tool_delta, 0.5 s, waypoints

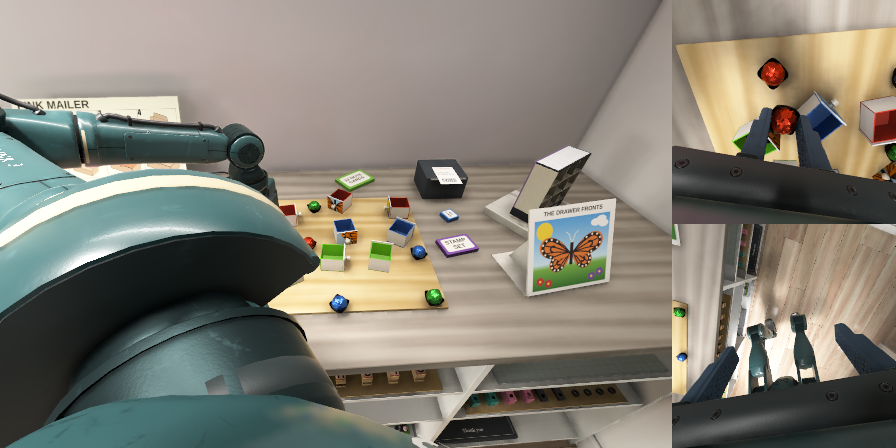R 370 154 32, 0 100 0, 55 0 -84, 110. L -158 422 450, 0 100 0, 25 0 97, 29. Base. Head 57 40. Camera 505, 0 65 76, 100 0 0

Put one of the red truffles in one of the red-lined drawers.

R500500500 L508611497499500462497 B500500500 E500500
